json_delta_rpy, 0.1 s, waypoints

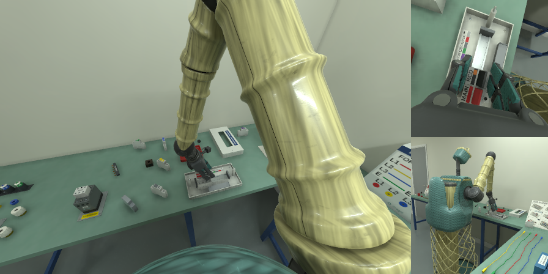R 554 -168 87, -2 -44 -90, -100 3 1, 43. Base. Camera 133 -26 673, 75 -23 -62, -30 -96 0

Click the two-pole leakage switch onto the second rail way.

{"arm": {"position": {"x": 1.0, "y": 0.7, "z": 2.3}, "rotation": {"roll": -0.2, "pitch": -0.4, "yaw": 0.1}, "grip": 0.53}, "base": {"forward": -0.1, "left": 0.0, "turn_left": 0.0}}
